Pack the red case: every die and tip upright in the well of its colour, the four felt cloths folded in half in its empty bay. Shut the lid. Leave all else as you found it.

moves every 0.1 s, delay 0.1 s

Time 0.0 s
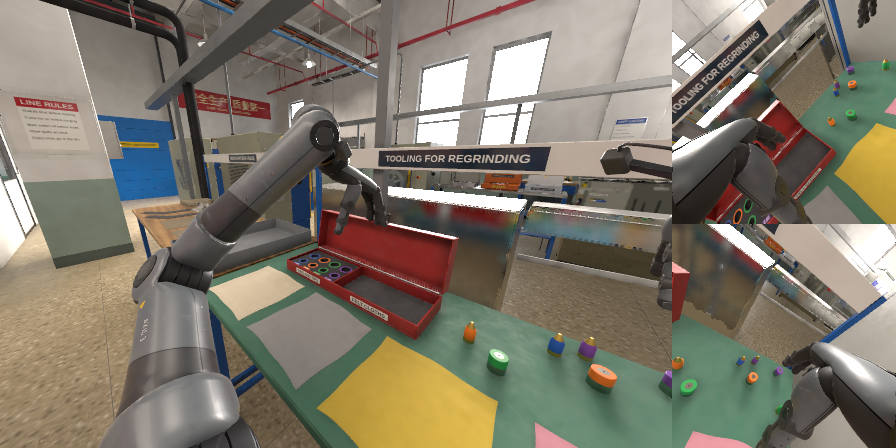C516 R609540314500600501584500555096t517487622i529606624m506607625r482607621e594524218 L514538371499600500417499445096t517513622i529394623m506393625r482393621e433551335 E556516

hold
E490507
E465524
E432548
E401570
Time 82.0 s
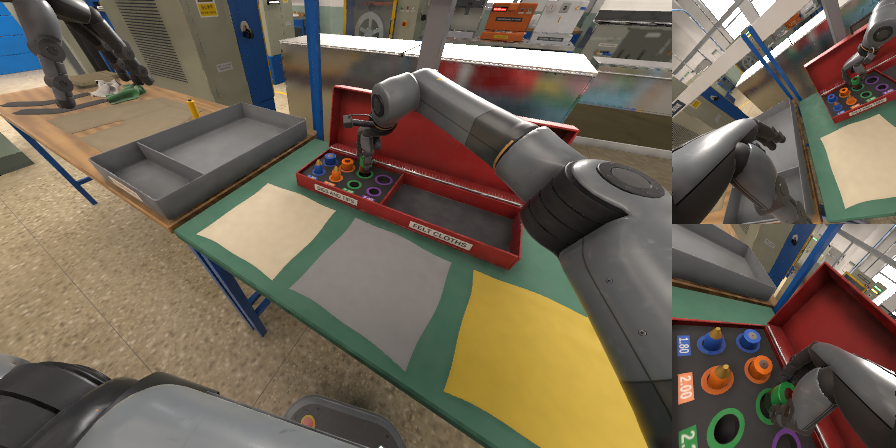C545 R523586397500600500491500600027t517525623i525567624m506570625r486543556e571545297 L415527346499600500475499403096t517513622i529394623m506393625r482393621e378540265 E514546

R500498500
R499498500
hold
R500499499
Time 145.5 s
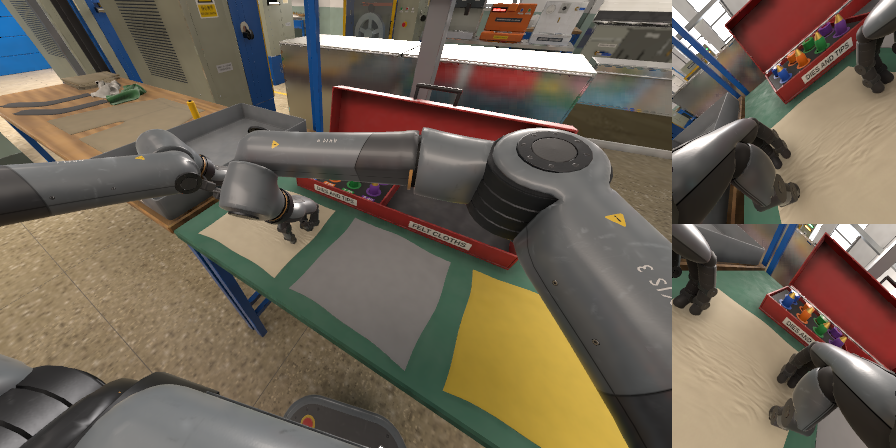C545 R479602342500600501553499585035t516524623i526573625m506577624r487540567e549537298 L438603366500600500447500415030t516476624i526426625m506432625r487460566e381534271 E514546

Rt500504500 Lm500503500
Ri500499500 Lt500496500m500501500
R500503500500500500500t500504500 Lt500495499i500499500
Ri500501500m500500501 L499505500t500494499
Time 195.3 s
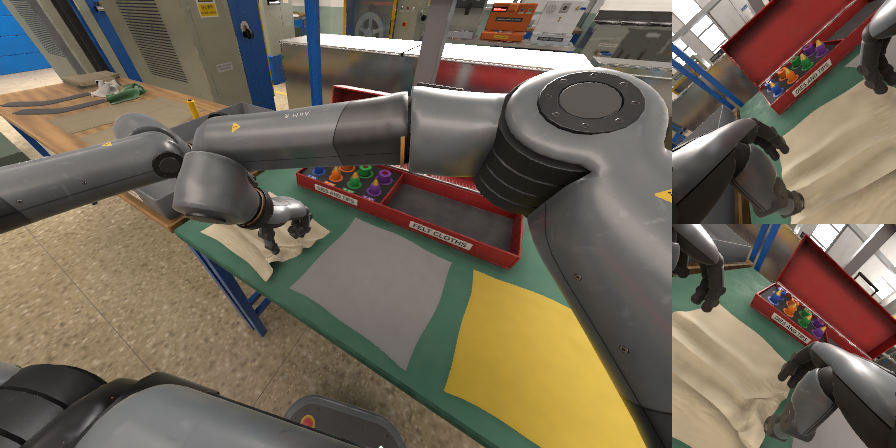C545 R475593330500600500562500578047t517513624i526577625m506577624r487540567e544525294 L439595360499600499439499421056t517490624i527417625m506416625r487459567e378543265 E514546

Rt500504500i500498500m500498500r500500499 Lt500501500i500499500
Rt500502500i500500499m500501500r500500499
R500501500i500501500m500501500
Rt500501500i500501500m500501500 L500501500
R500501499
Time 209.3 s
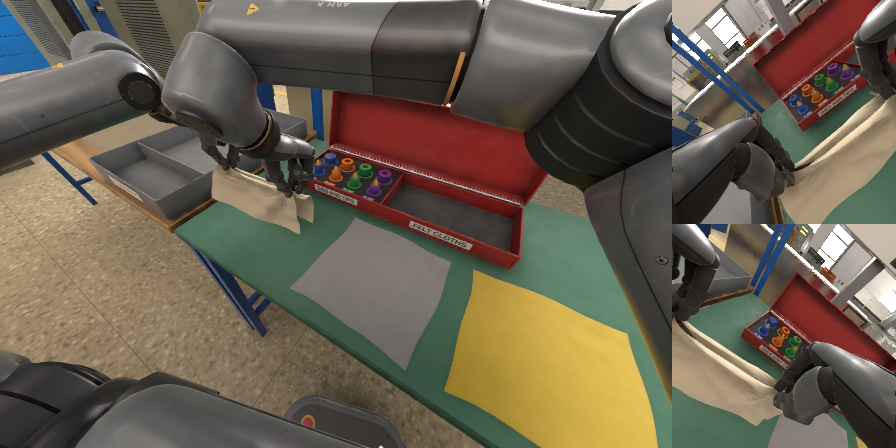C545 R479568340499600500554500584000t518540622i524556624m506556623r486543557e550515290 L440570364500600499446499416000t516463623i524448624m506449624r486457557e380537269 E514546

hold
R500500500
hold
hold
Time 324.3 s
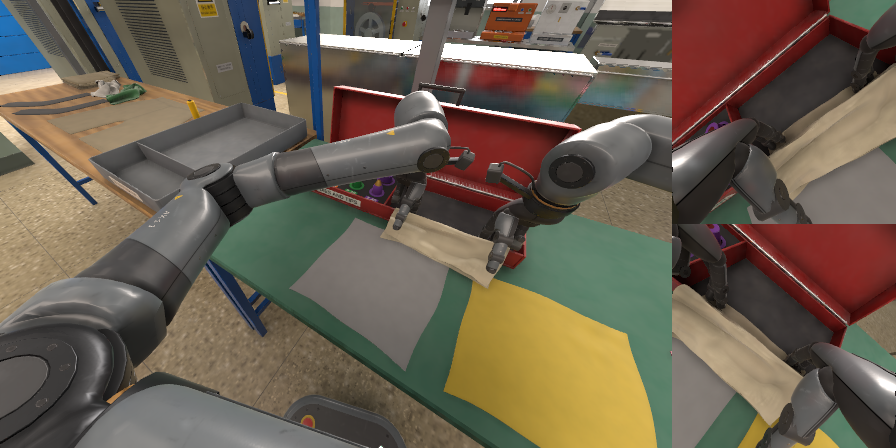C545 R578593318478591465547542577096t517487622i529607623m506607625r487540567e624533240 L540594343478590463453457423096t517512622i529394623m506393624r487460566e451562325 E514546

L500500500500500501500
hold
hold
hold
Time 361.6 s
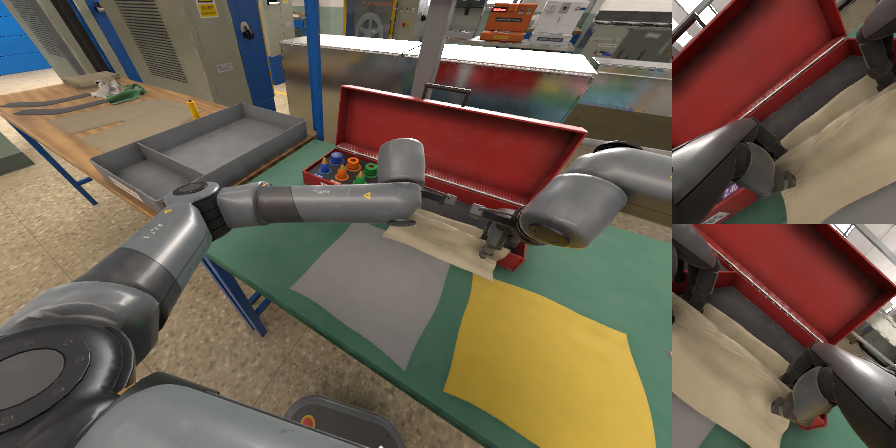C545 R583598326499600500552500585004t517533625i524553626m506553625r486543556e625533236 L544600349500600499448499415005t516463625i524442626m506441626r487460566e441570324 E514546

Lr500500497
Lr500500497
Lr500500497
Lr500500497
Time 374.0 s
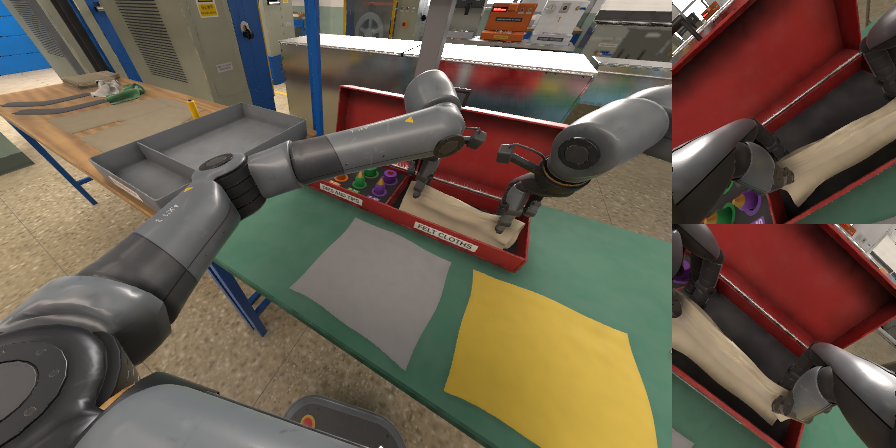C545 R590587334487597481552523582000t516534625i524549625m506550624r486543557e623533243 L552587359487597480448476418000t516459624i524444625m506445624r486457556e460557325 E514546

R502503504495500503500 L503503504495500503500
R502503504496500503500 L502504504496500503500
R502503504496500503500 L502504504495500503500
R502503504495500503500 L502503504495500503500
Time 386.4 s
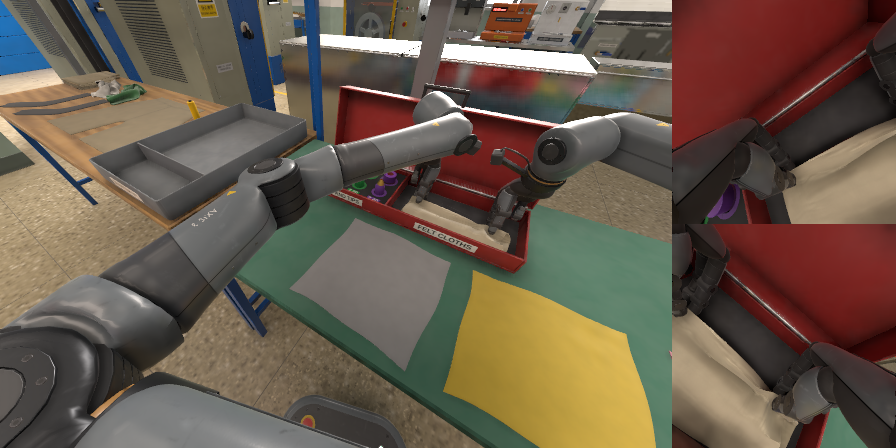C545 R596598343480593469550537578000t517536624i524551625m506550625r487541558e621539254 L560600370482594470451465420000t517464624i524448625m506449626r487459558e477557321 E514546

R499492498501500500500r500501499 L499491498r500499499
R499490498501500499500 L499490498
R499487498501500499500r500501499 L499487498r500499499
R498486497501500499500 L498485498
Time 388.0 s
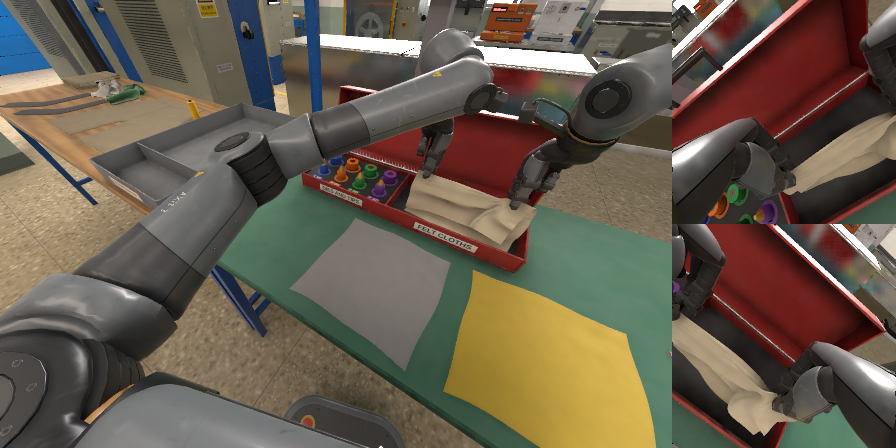C545 R593573338486597479552525582000t517536624i524551625m506550625r486543557e621530246 L555574364486597478449474418000t517464624i524448625m506449626r486457556e467548324 E514546

R498487498502500499500 L498486496502500499500
R499488497 L498488496
R499490497501500499500 L497491497501500499500
R499492499501500499500 L498493498
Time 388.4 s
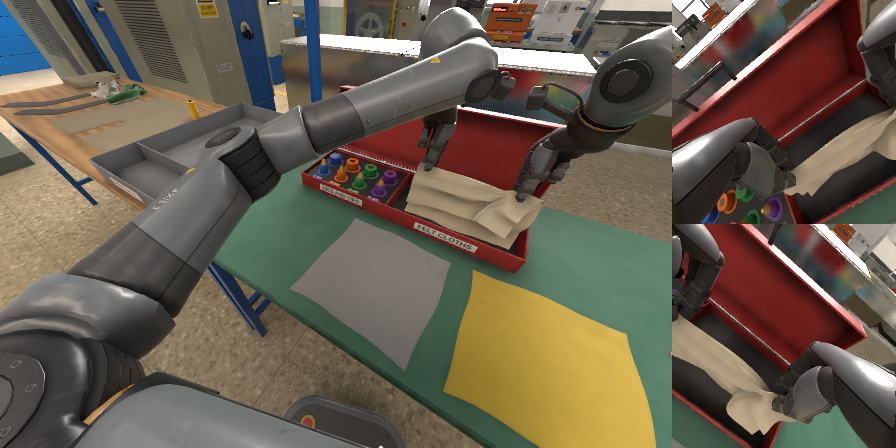C545 R592567337488598482552522582000t517536624i524551625m506550625r486543557e621528245 L554568362488597481448477418000t517464624i524448625m506449626r486457556e465547324 E514546

R499495499 L499495498
R499496499 L500496498501500500500
L500497499
hold
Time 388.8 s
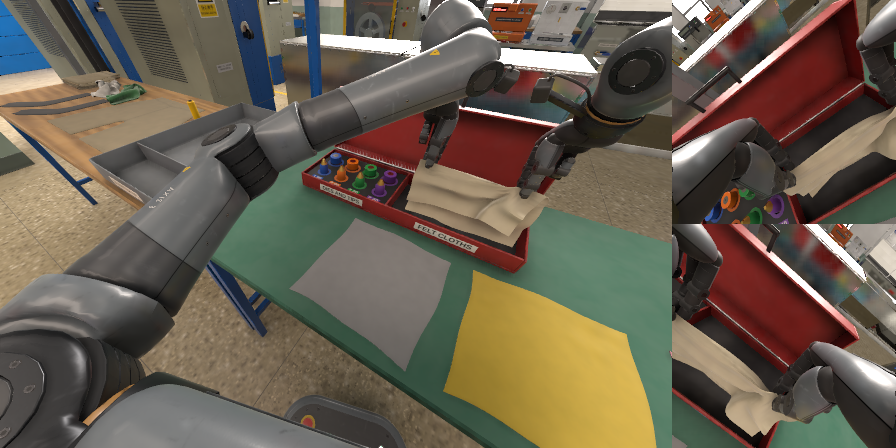C545 R592566337488598482552521582000t517536624i524551625m506550625r486543557e621528245 L554567361488598482448478417000t517464624i524448625m506449626r486457556e465546324 E514546

hold
hold
hold
R500499500501500500500
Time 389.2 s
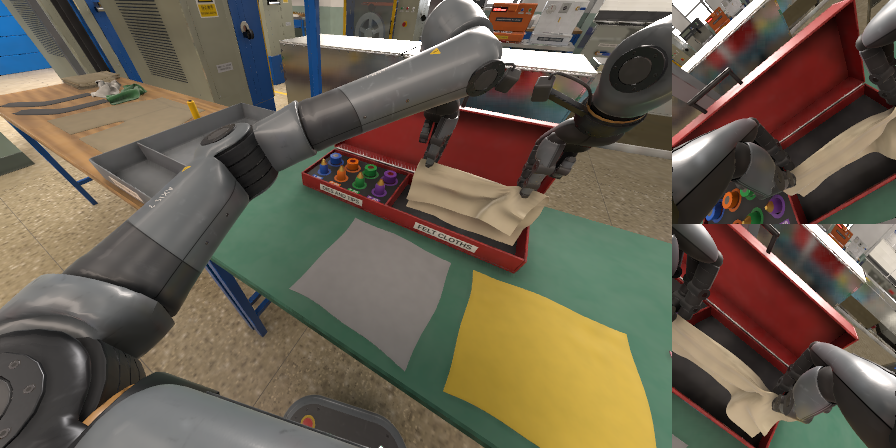C545 R592566337488598482552521582000t517536624i524551625m506550625r486543557e621528245 L554566361488598482448478417000t517464624i524448625m506449626r486457556e465546324 E514546

hold
R500500500
hold
hold
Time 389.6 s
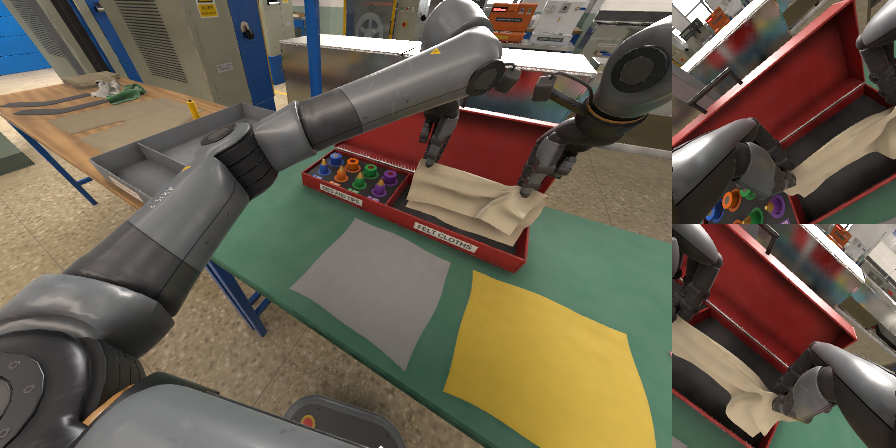C545 R592566337488598483552521583000t517536624i524551625m506550625r486543557e621528244 L554566361488598482448478417000t517464624i524448625m506449626r486457556e465546324 E514546

hold
hold
hold
hold
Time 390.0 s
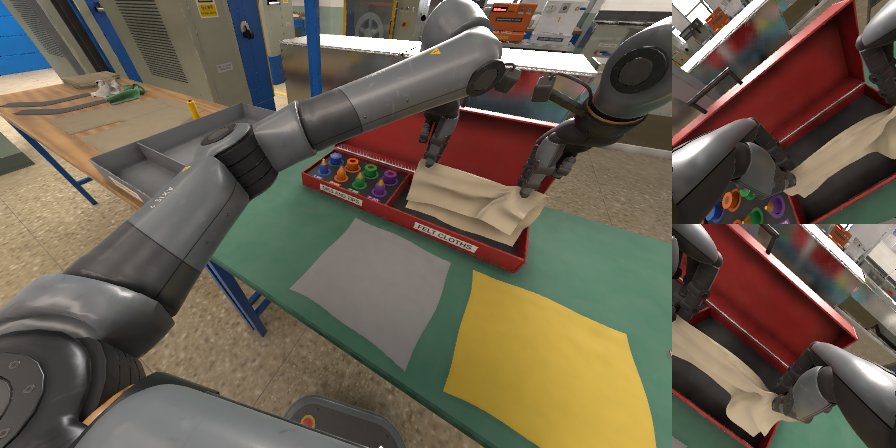C545 R592566337488598483552521583000t517536624i524551625m506550625r486543557e621528244 L554566361488598482448478417000t517464624i524448625m506449626r486457556e465546324 E514546

hold
hold
hold
hold
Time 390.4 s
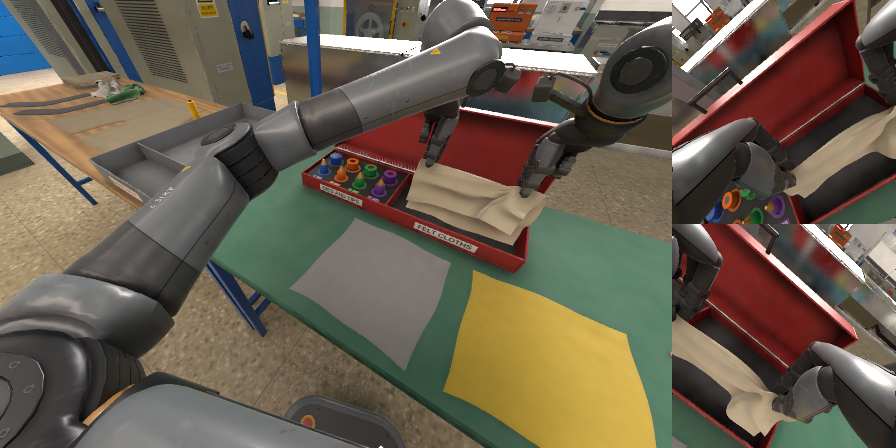C545 R592566337488598483552521583000t517536624i524551625m506550625r486543557e621528244 L554566361488598482448478417000t517464624i524448625m506449626r486457556e465546324 E514546

hold
hold
R499499498 L499499499
R498499497 L497499497
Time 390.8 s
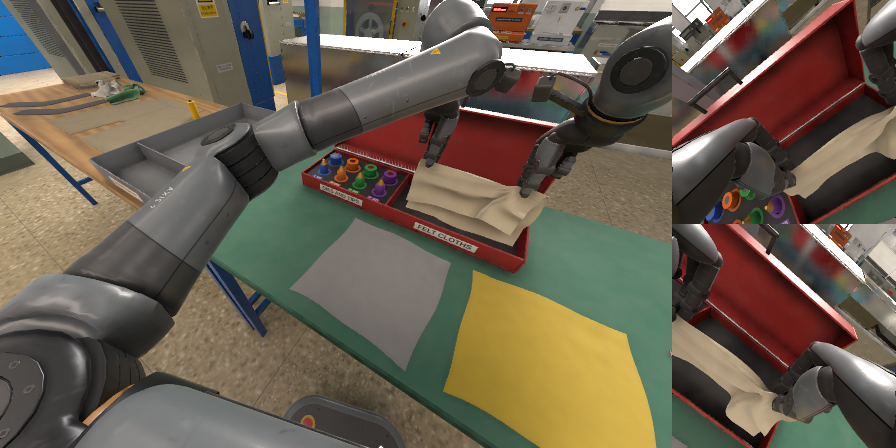C545 R592566336488598483552521583000t517536624i524551625m506550625r486543557e621528244 L554566361488598482448478417000t517464624i524448625m506449626r486457556e465546324 E514546

R496499495 L496499495
R494498493 L494499493
R493498491 L493499491
R492498489 L492499489
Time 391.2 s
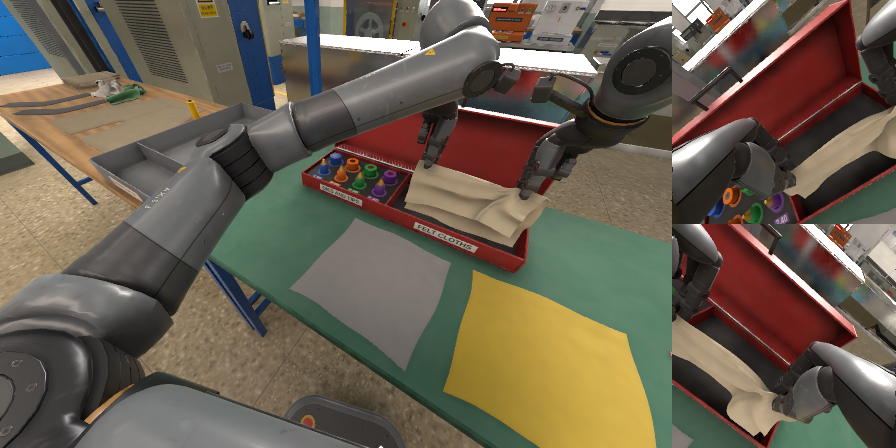C545 R589565333488598483552521583000t517536624i524551625m506550625r486543557e622527242 L551566358488598482448478417000t517464624i524448625m506449626r486457556e462547325 E514546

R491497488 L491499488
R491498488 L490499488
R493503491 L492503491
R495508494 L495508494
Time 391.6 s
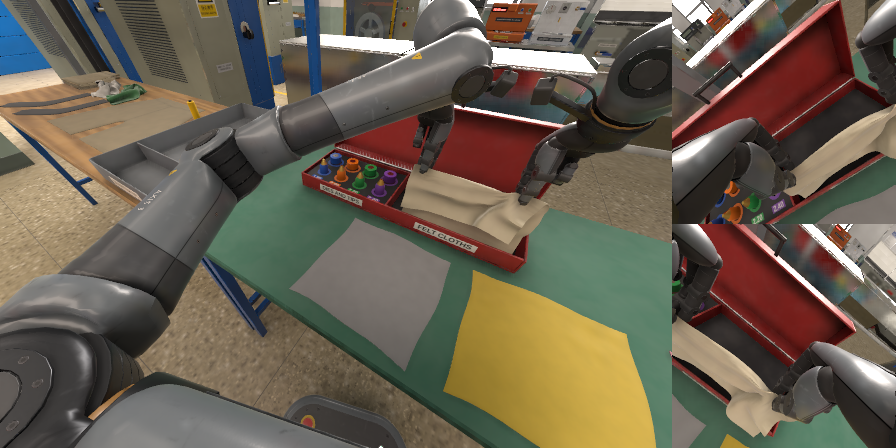C545 R586565329488598483552520583000t517536624i524551625m506550625r486543557e622527240 L548566354488598482448479417000t517464624i524448625m506449626r486457556e457549326 E514546

R498512498499500500500 L499512498
R500514501 L500515501
R501515502 L501515502
R502515503 L502515503
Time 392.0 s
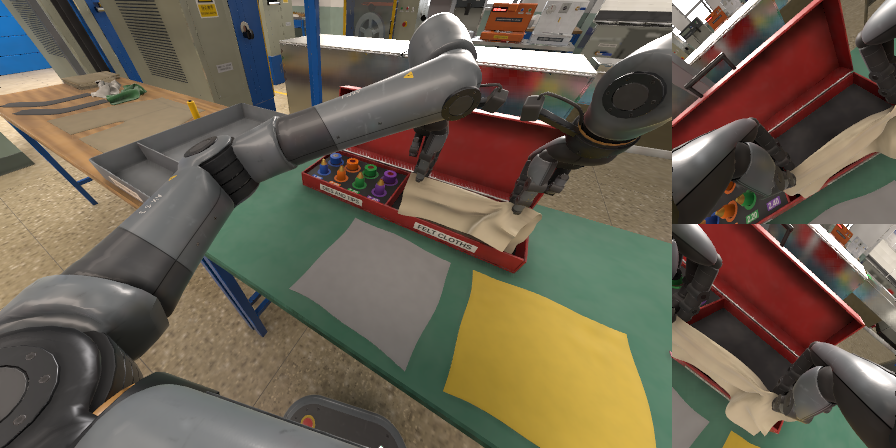C545 R586571329488598482552521582000t517536624i524551625m506550625r486543557e623528240 L548572353488598482448478417000t517464624i524448625m506449626r486457556e456552326 E514546

R503514505 L503514504499500500500
R504514506499500501500 L503514505498500501500e503502500
R504514507498500501500e499502505 L504513507e504500499
R504513507498500501500 L504512508499500501500
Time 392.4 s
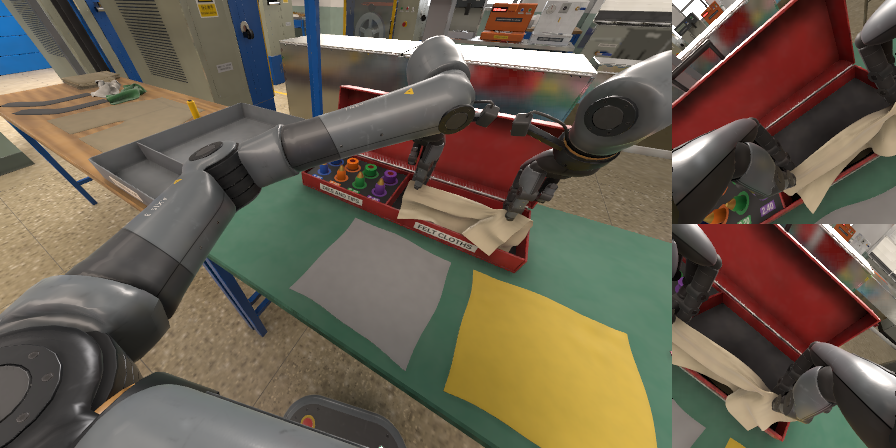C545 R588577332487597480552523582000t517536624i524551625m506550625r486543557e622530242 L549578356487597480448476418000t517464624i524448625m506449626r486457556e457553326 E514546

R504511507499500501500 L504512507498500501500
R505512507499500501500 L504512508498500501500
R506512509498500502500 L506512509498500501500
R506511509497500502500 L506512509497500502500
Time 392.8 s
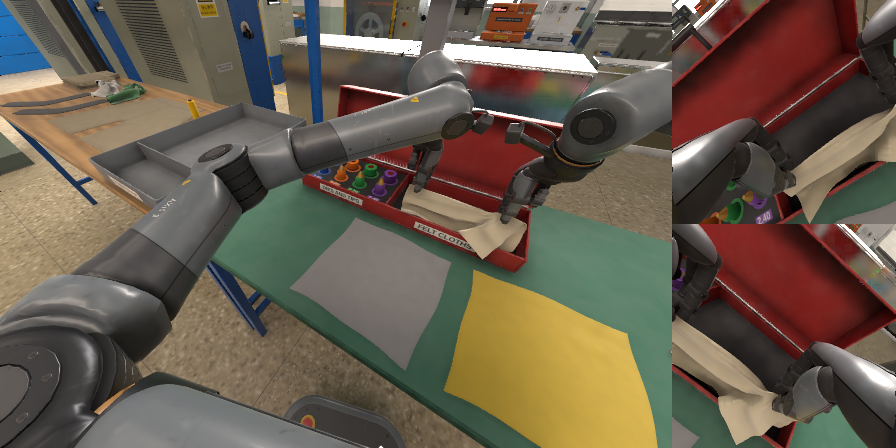C545 R590582335485596478551527581000t517536624i524551625m506550625r486543557e622531244 L552583359485596476449472419000t517464624i524448625m506449626r486457556e460554325 E514546

R506511510496500502500 L506511509496500502500
R506511510496500502500 L506510510496500502500
R505510510496500503500 L506509510496500503500
R506509509496500503500 L506508510496500503500
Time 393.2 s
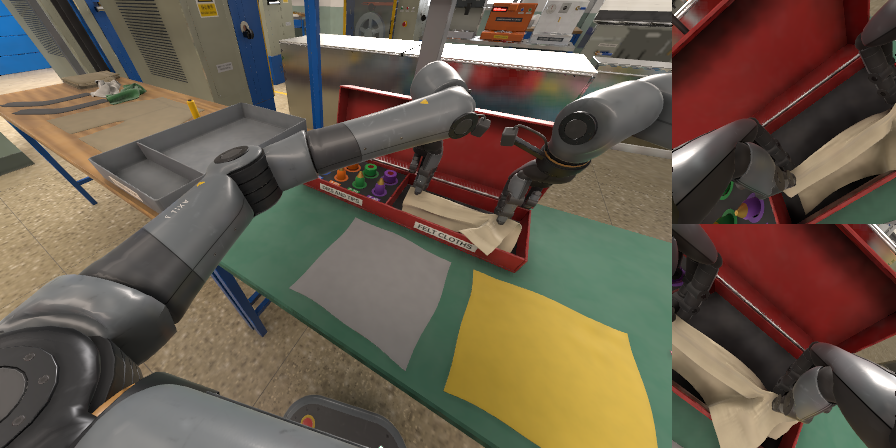C545 R592587339481594472550534580000t517536624i524551625m506550625r486543557e621533249 L554588363481594470450465421000t517464624i524448625m506449626r486457556e467554324 E514546

R506508509496500502500 L506508509496500502500
R505507509497500502500 L506507509497500501500
R505506508498500502500 L505506509498500501500
R505506507498500501500 L504505508499500501500
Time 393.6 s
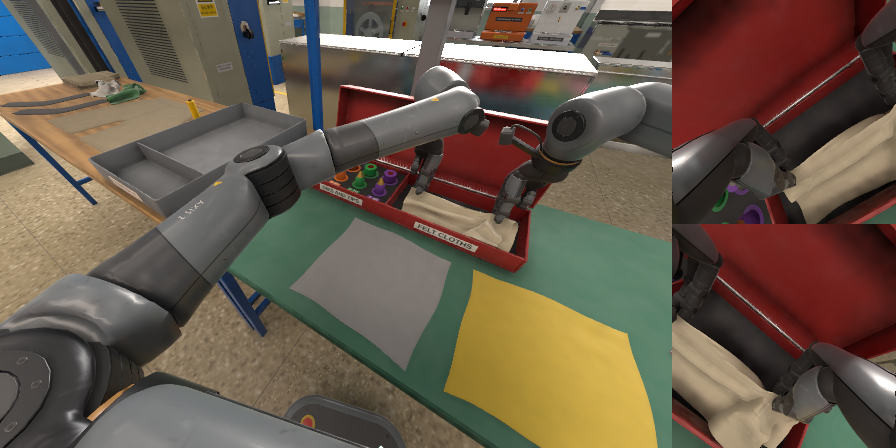C545 R594589342479592468549539578000t517536624i524551625m506550625r486543557e620536254 L556590367479592466451460422000t517464624i524448625m506449626r486457556e475552322 E514546

R504504506 L504503506499500501500
R502503504499500500500 L503501504
R501501502 L501501502
hold
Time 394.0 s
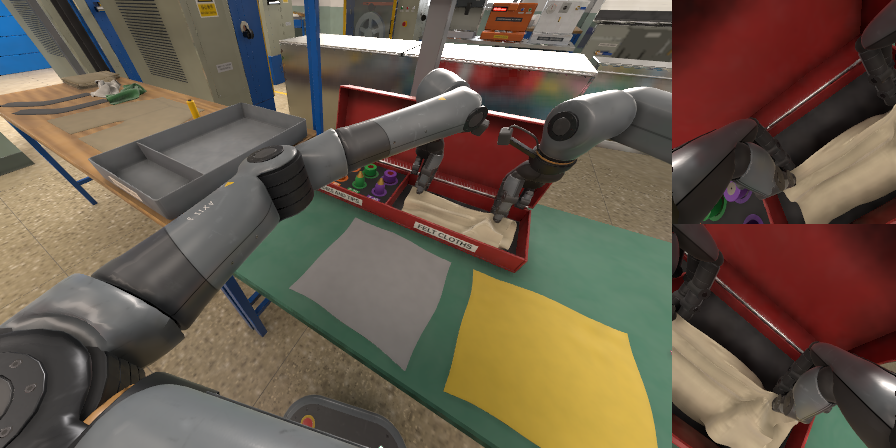C545 R596591344478592466549540577000t517536624i524551625m506550625r486543557e619537256 L557591369478591465451459423000t517464624i524448625m506449626r486457556e479552320 E514546

L500500500
R500500500
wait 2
R500500501 L501500501
R501501502 L501501502
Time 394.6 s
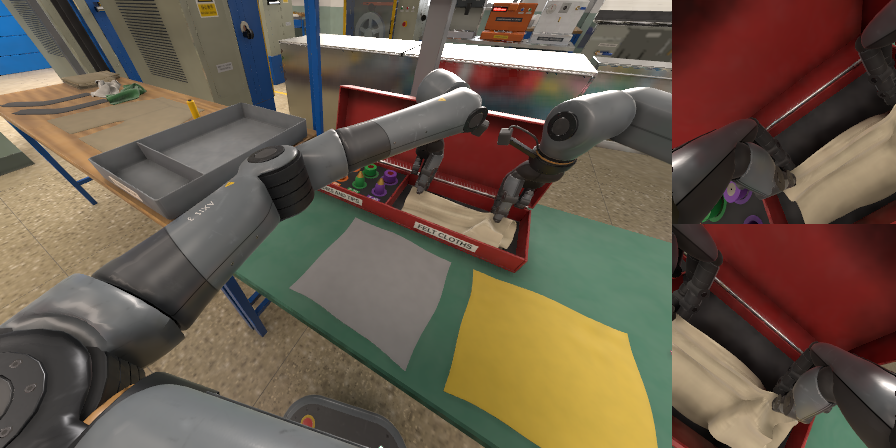C545 R596591345478592466549540577000t517536624i524551625m506550625r486543557e619537256 L558591369478591465451459423000t517464624i524448625m506449626r486457556e479552320 E514546

R502501503500500501500 L502502503
R502502503 L503502504
R502502503 L503502504
R502501502 L502501503
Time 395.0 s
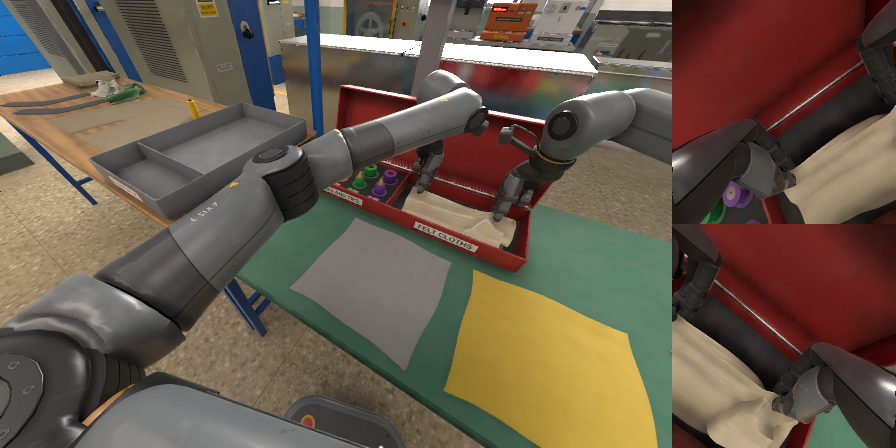C545 R596591346478591466549541577000t517536624i524551625m506550625r486543557e619537257 L559592370478591465451459423000t517464624i524448625m506449626r486457556e482551319 E514546

R501500501 L501501502
R500500501
hold
hold
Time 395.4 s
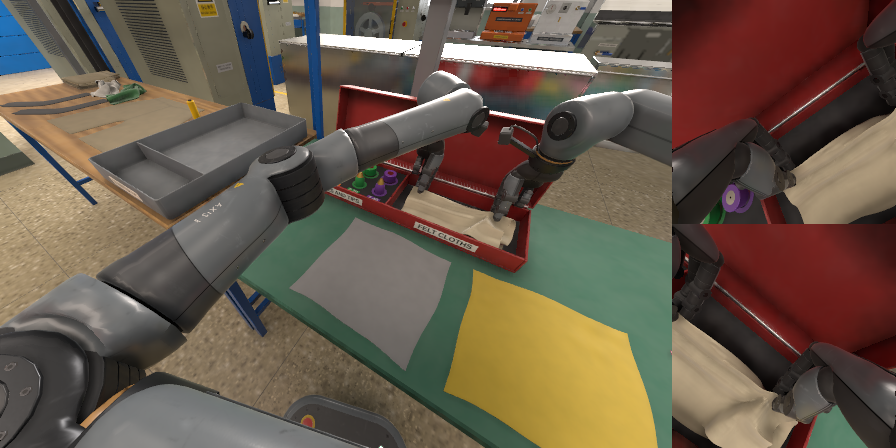C545 R597592346478591466549541577000t517536624i524551625m506550625r486543557e619537258 L559593371478591465451459423000t517464624i524448625m506449626r486457556e483551318 E514546

hold
Rt501516494i499492497m500495496 L500500500t501484495i499508497m500506496r500500501
Rt500499499i501509501m500511500r500498504 Lt500502499i501491501m500489500r500501504
Rt500479500i502524502m500524501r500499505 Lt500521500i502475502m500472501r500502508
Rt500471500i503534501m500534500r500497508 Lt500529500i503468500m500470500r500500507
Ri502524499r500498507 Lt500526500i502475499m500478499r500500506
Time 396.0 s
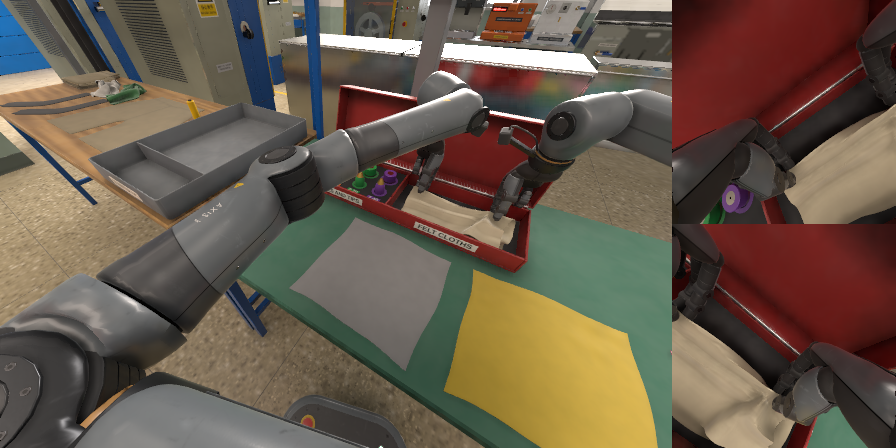C545 R597592346478591466549541577035t517521625i526572627m506571626r487541562e619537258 L559593371478591465451459423035t517479625i526428627m506427626r487459563e483551318 E514546

Ri501514497r500499505 Li501486498m500487498r500501504
R500500500m500506499
Ri500503499m500504499 Li500498499r500501501
Rm500503499 Lm500497500
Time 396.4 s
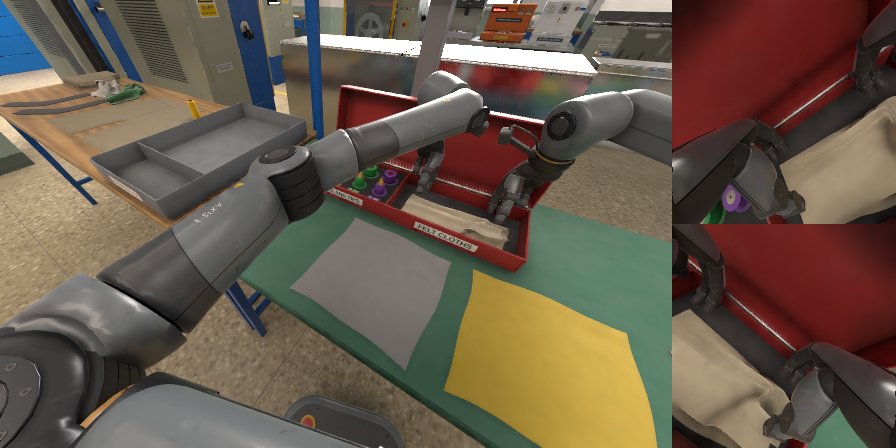C545 R597591346478592466549540577061t517508624i527585624m506585625r487540567e619537258 L559592371478591465451459423061t517492624i527414625m506416625r487460567e483551318 E514546

Lm500496500
Rm500504500
R501500501 L500500501m500496500
R501499501 L500499501
R500498500501500499500 L500498501500500500500m500496500
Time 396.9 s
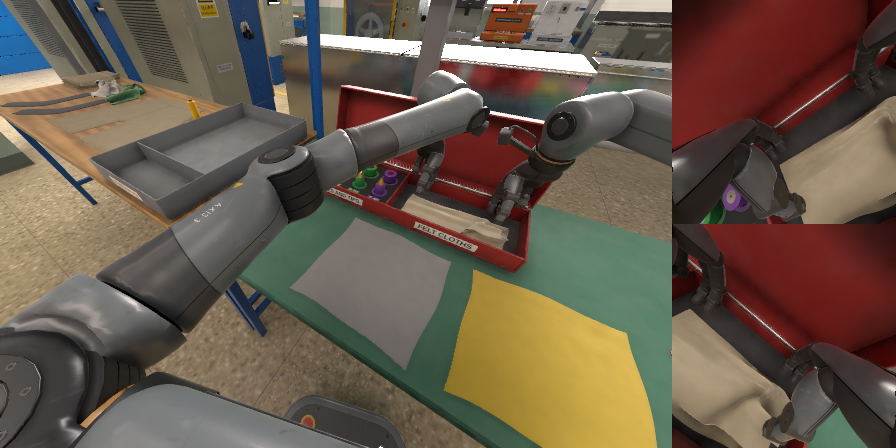C545 R597591346478592466549540577062t517507624i527586624m506586624r487540567e619537258 L559592371478591466451459423062t517493624i527414624m506414625r487460567e483551319 E514546

R500497500m500503500 L500497500501500499500
R499495499502500499500m500501500 L499495499502500499500
R498492498502500498500m500498500 L499493498503500498500m500500499
R498490497503500498500 L498490497503500498500m500502500
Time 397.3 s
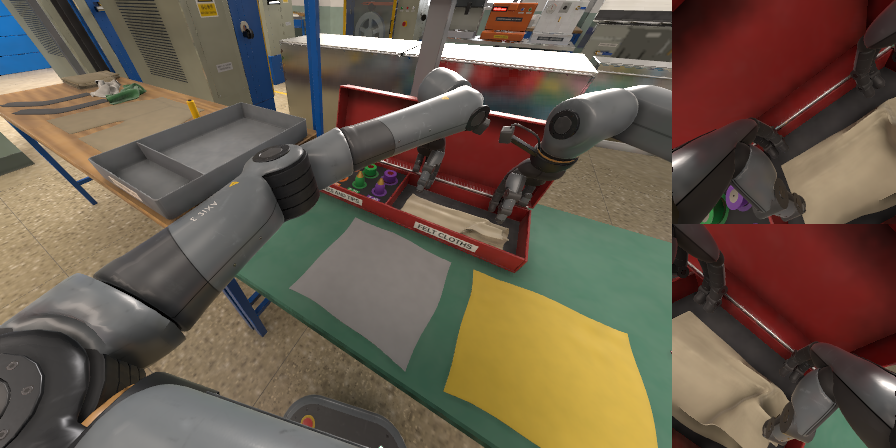C545 R597589346480593469550537578063t517507624i527586624m506588624r487540567e619536256 L559590371480593468451462421064t517493624i527414624m506411624r487460567e479551320 E514546

R497488496504500498500 L497488496503500498500
R497487495504500498500 L497487495504500498500m500502500
R496486494504500497500 L497486494504500497500m500501500
R496485493504500497500 L495486493504500497500e482496507
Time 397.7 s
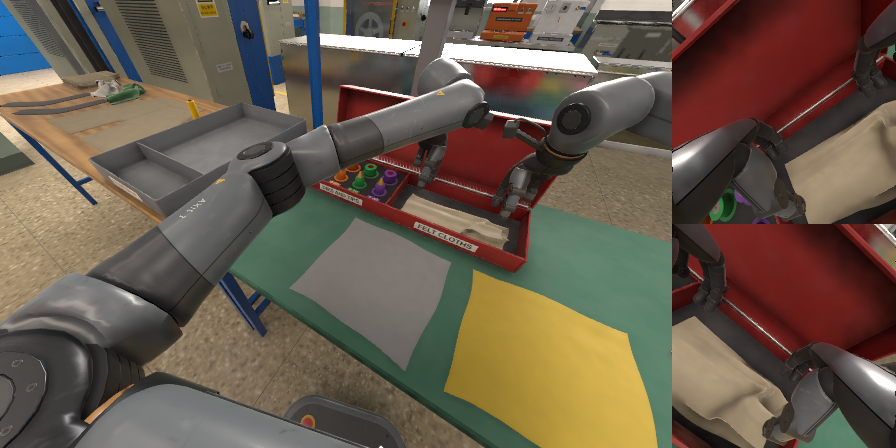C545 R596584344483595474551531580063t517507624i527586624m506587624r487540567e620534252 L558585369483595474449469420063t517493624i527414624m506414624r487460567e473551322 E514546

R495487493503500498500 L495487493503500498500e485496505
R496489494503500499500 L496489494502500499500
R498494496502500499500 L498493496501500499500
L499496498
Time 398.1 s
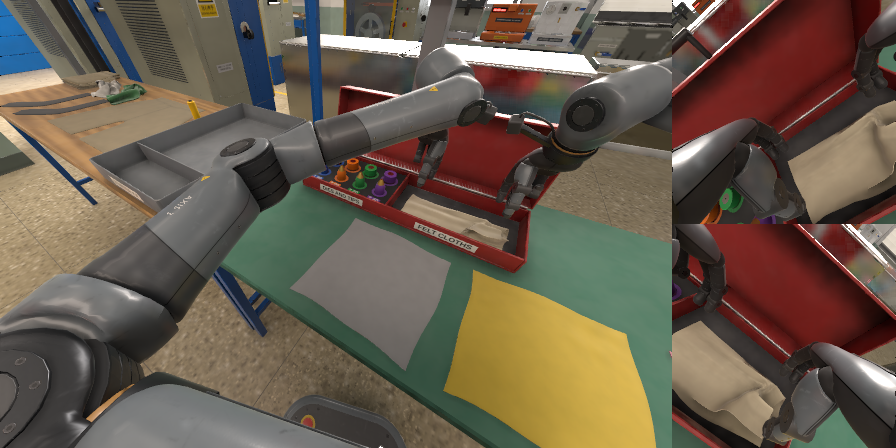C545 R594580342486597479552526582063t517507624i527586624m506587624r487540567e621532249 L556581367486596477449473418063t517493624i527414624m506414624r487460567e468550324 E514546

hold
R499500500
hold
hold
R499500500501500499500 L499500499501500500500
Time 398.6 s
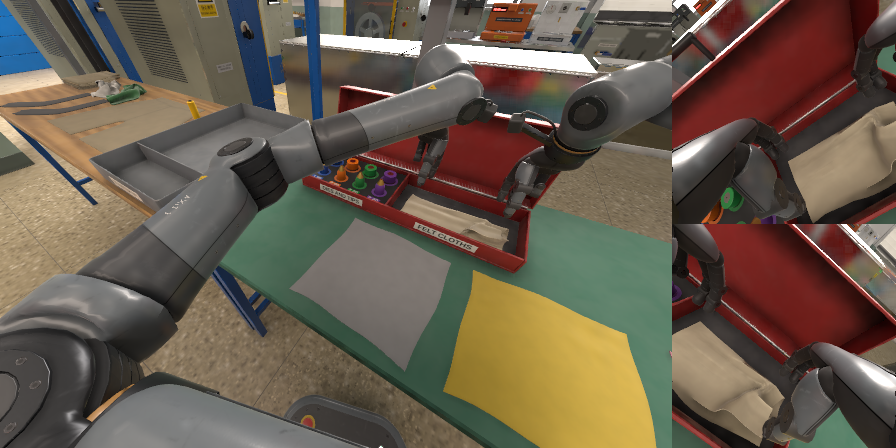C545 R594580342486597479552526582063t517507624i527586624m506587624r487540567e621532249 L556581366486596477449473418063t517493624i527414624m506414624r487460567e468551324 E514546

R499501500502500498500 L498500499
R499501499504500498500 L496500498501500500500
R498501500505500497500 L494499498501500499500
R498502499506500496500 L494499497502500499500
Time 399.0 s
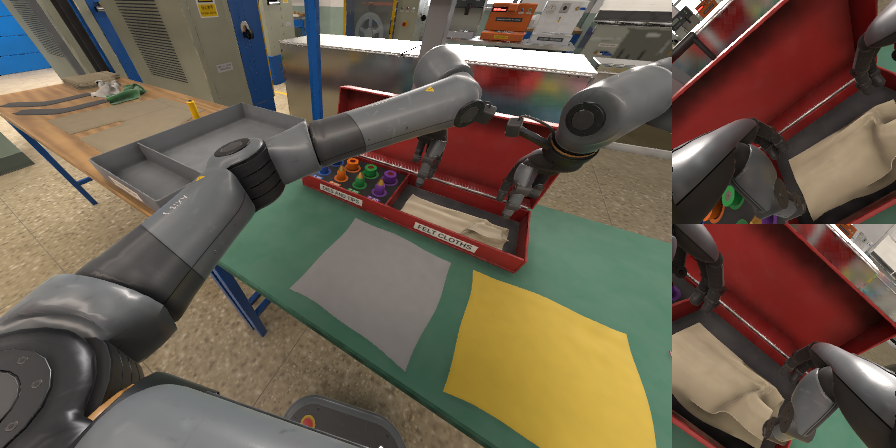C545 R593581342490598485553518583063t517507624i527586624m506587624r487540567e622532247 L554581366487597479448475418063t517493624i527414624m506414624r487460567e465551324 E514546

R498502500506500496500 L493499497502500499500
R498502500506500496500 L493499496502501499500
R497503500507500496500 L493500496
R497503499507500496500 L493500497501500499500
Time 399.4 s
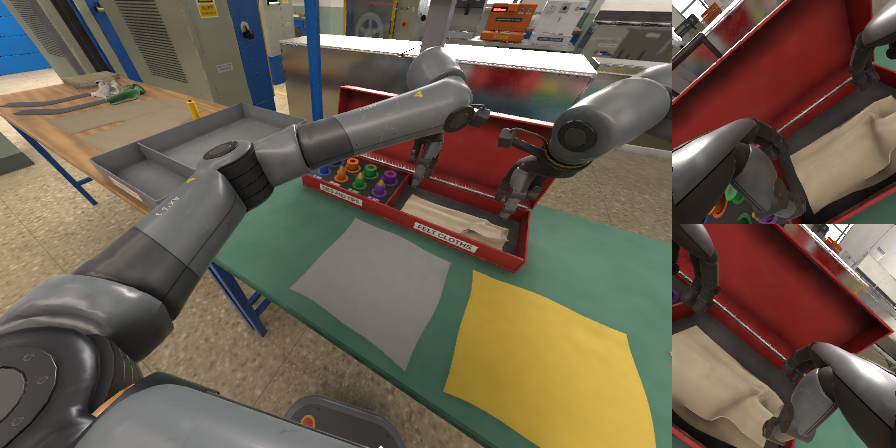C545 R593582342495600493553508584063t517507624i527586624m506587624r487540567e622531245 L552580364488597481447478418063t517493624i527414624m506414624r487460567e461553325 E514546

R498502499506500496500 L494499496502500499500
R498502500506500496500 L493499496502500499500
R497503500507500496500 L493500497502500499500
R497503500507500496500 L493500497
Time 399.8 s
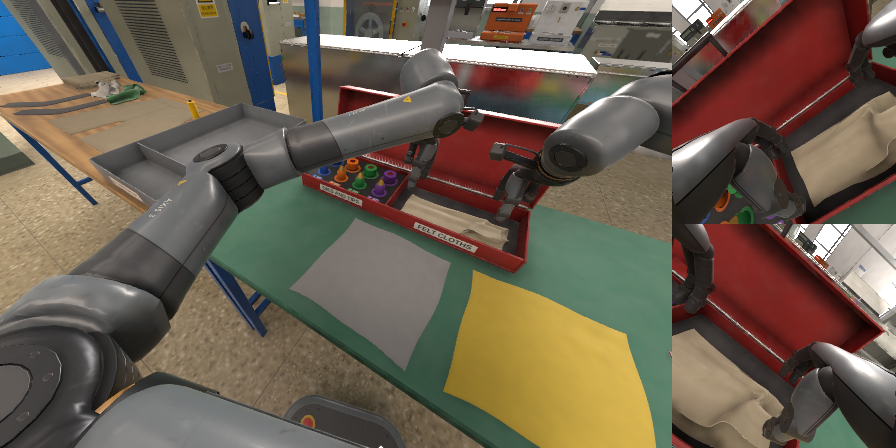C545 R592583342502600504553495584063t517507624i527586624m506587624r487540567e623531243 L549580363490598485447482417063t517493624i527414624m506414624r487460567e456554326 E514546

R498503499507500496500 L494499496501501499500
R498503499507500496500 L494499496502501499500
R498503500506500496500 L493500497502500499500
R498503500506500496500 L493500497502500499500
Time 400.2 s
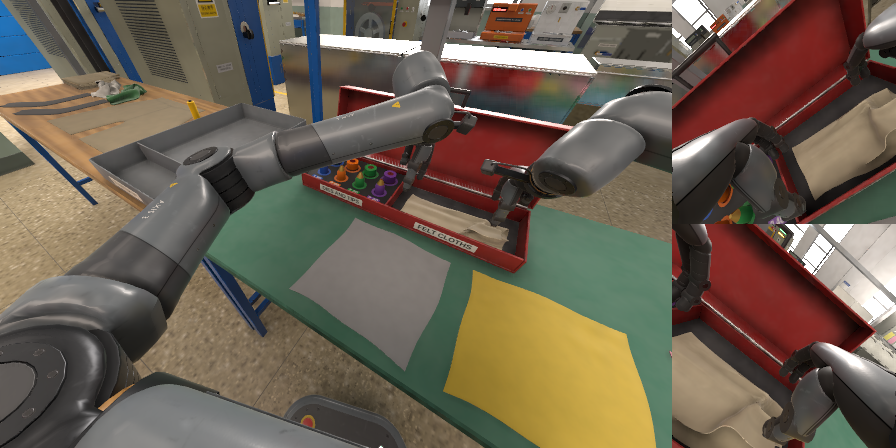C545 R591584343507599512553485584063t517507624i527586624m506587624r487540567e623531241 L546580362491599487446484417063t517493624i527414624m506414624r487460567e452555326 E514546

R498505499506500496500 L493500497501500499500
R498507499506500497500 L493499496501501499500
R500511498504500498500 L493499496502501499500
R503517498 L493499497502500499500
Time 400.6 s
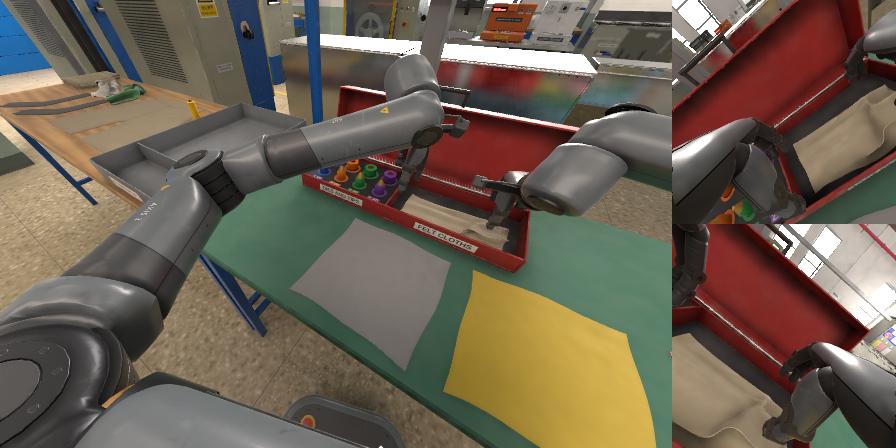C545 R591587343512597520552476582063t517507624i527586624m506587624r487540567e624532240 L543580360493599489445487417063t517493624i527414624m506414624r487460567e448557326 E514546

R504520498 L494500497502500499500
R503519498 L495500497501500499500
R502515498 L496500498501500499500
R502511498 L497499498
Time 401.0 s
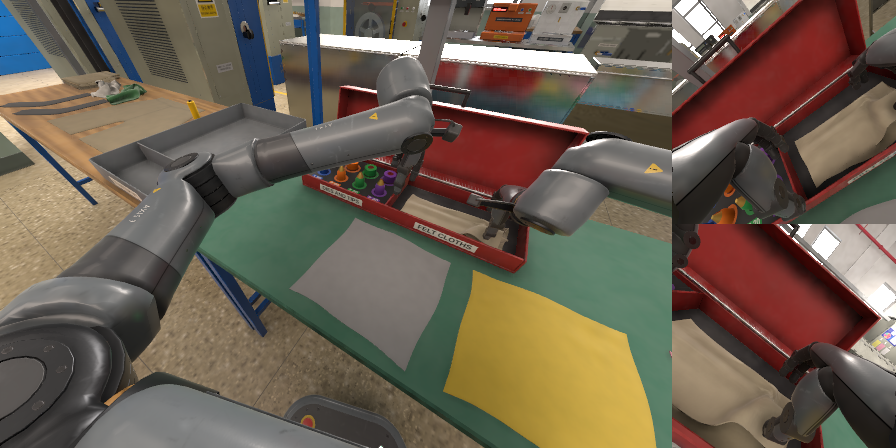C545 R592595342512597520552476582063t517507624i527586624m506587624r487540567e624534240 L541580359494599492445490417063t517493624i527414624m506414624r487460567e444558326 E514546

R502507498
R501503499 L498500499
R500501500
hold
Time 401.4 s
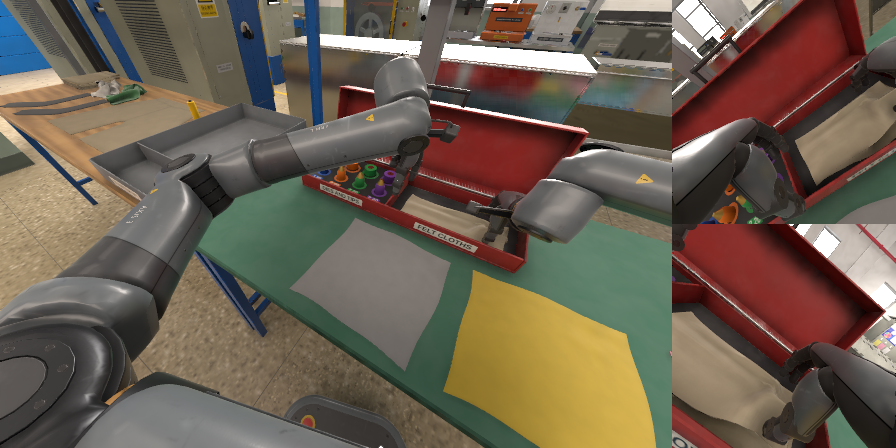C545 R593597341512597520552476582063t517507624i527586624m506587624r487540567e624535240 L541580359494600492445490417063t517493624i527414624m506414624r487460567e444558326 E514546

R500500500
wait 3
R500500500
R500501500
hold
hold
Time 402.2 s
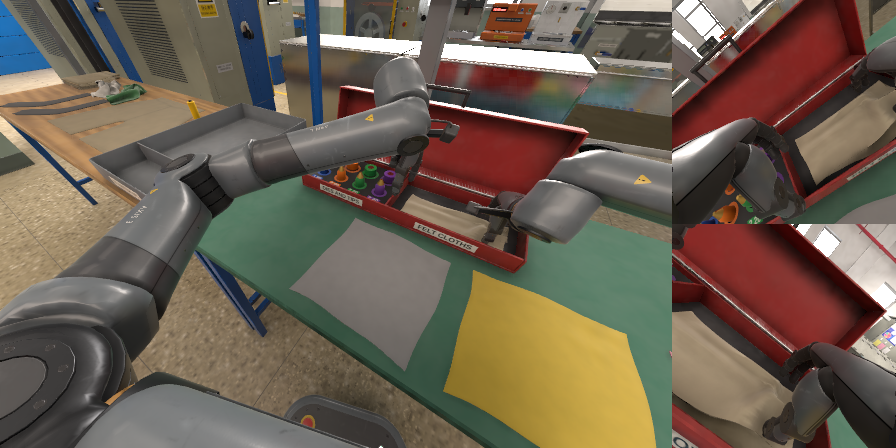C545 R593597341512597520552476582063t517507624i527586624m506587624r487540567e624535240 L541580359494599492445490417063t517493624i527414624m506414624r487460567e444558326 E514546

hold
R500497500
R500493500499500501500
R500487500497500502500
R500482500496500502500
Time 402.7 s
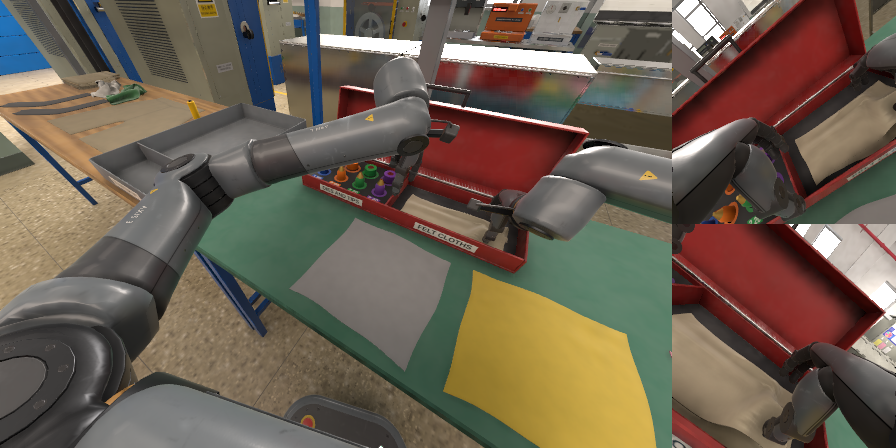C545 R593595341511598518552479582063t517507624i527586624m506586624r487540567e624534240 L541580359494599492445490417063t517493624i527414624m506414624r487460567e444558326 E514546

R499478500495500503500
R497477499494500504500
R493480498493501504500
R490486496492501505500
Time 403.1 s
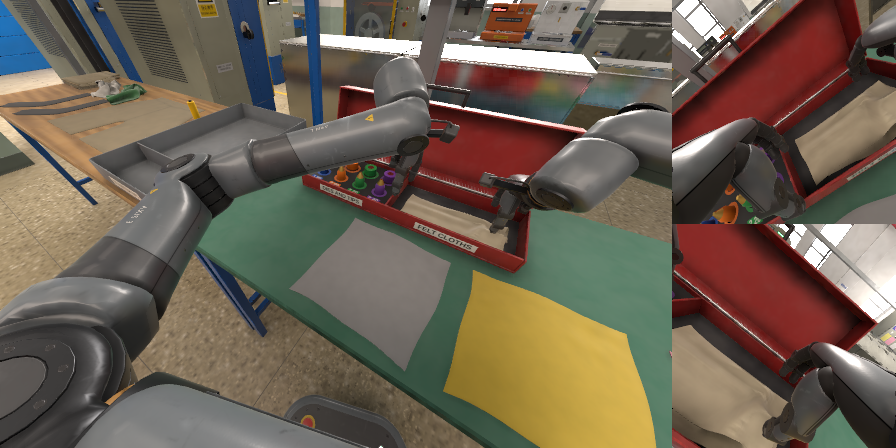C545 R591585340505600509554490584063t517507624i527586624m506586624r487540567e624532240 L541580359494599492445490417063t517493624i527414624m506414624r487460567e444558326 E514546

R487489495492501505500
R487490494492501505500
R487491495493501504500
R489492496494501504500
